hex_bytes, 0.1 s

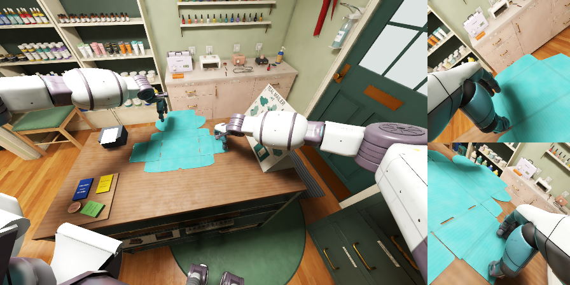R 42 640 572, 0 100 1, -38 -1 92, 66, tips 20 13 153, 29 99 154, 6 101 154. L -314 553 720, 0 100 -8, 8 -8 -99, 65, tips 21 -15 154, 30 -100 154, 6 -101 154. Base. Head 14 49. Camera 662, 0 75 66, 100 0 0

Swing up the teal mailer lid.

8047FA8028008008007538008008008008008008008008008777907E883180A7C8741800800800800800800800800800800800800800800
